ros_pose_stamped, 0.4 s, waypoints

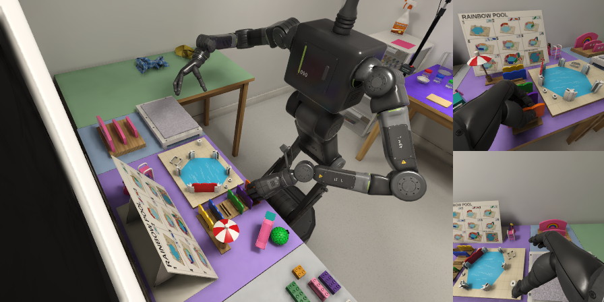R 408 -330 264, 16 62 -76, 97 -25 0, 96, tips 15 -12 123, 21 106 124, 4 106 125, -13 107 122, -28 104 102. L 382 104 59, 7 -56 -83, -100 -1 -8, 2, tips 16 -37 125, 21 -54 126, 4 -54 125, -13 -52 122, -28 -52 109. Base. Camera 884 550 884, -45 -56 -70, -82 56 8
right_pose: {position: {x: 0.4085, y: -0.3300, z: 0.2639}, orientation: {x: -0.743, y: -0.575, z: -0.272, w: 0.210}}
right_gripper: {position: 0.0960}
right_thumb: {thumb_x: 0.0150, thumb_y: -0.0120, thumb_z: 0.1231}
right_index: {index_x: 0.0211, index_y: 0.1057, index_z: 0.1242}
right_middle: {middle_x: 0.0040, middle_y: 0.1063, middle_z: 0.1253}
right_ring: {ring_x: -0.0125, ring_y: 0.1067, ring_z: 0.1216}
right_little: {little_x: -0.0281, little_y: 0.1044, little_z: 0.1022}
left_pose: {position: {x: 0.3823, y: 0.1036, z: 0.0588}, orientation: {x: 0.670, y: -0.682, z: 0.235, w: 0.176}}
left_gripper: {position: 0.0022}
left_thumb: {thumb_x: 0.0155, thumb_y: -0.0366, thumb_z: 0.1245}
left_index: {index_x: 0.0213, index_y: -0.0540, index_z: 0.1255}
left_middle: {middle_x: 0.0036, middle_y: -0.0536, middle_z: 0.1251}
left_ring: {ring_x: -0.0130, ring_y: -0.0524, ring_z: 0.1223}
left_little: {little_x: -0.0277, little_y: -0.0524, little_z: 0.1094}
base: {forward: 0.0000, left: 0.0000, turn_left: 0.000}

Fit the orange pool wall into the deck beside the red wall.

right_pose: {position: {x: 0.4084, y: -0.3300, z: 0.2640}, orientation: {x: -0.743, y: -0.575, z: -0.272, w: 0.210}}
left_pose: {position: {x: 0.4083, y: 0.0800, z: 0.1245}, orientation: {x: 0.666, y: -0.689, z: 0.230, w: 0.173}}
left_gripper: {position: 0.0005}
left_thumb: {thumb_x: 0.0155, thumb_y: -0.0437, thumb_z: 0.1223}
left_index: {index_x: 0.0212, index_y: -0.0499, index_z: 0.1242}
left_middle: {middle_x: 0.0038, middle_y: -0.0521, middle_z: 0.1243}
left_ring: {ring_x: -0.0128, ring_y: -0.0506, ring_z: 0.1216}
left_little: {little_x: -0.0273, little_y: -0.0516, little_z: 0.1092}
